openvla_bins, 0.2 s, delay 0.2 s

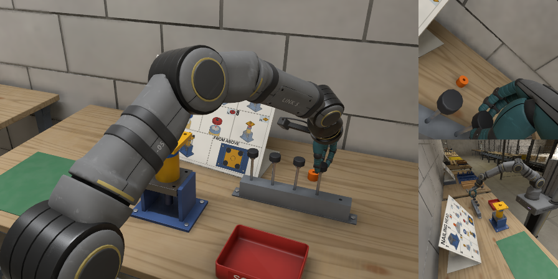R 260 59 894, -3 88 48, 61 -36 70, 22, tips 13 21 104, 20 55 105, 5 56 105. Base. Camera 605, 0 -88 -47

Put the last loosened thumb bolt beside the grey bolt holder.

128 120 124 128 128 128 104 128 124 128 128 133 128 128 132 128 128 128 128
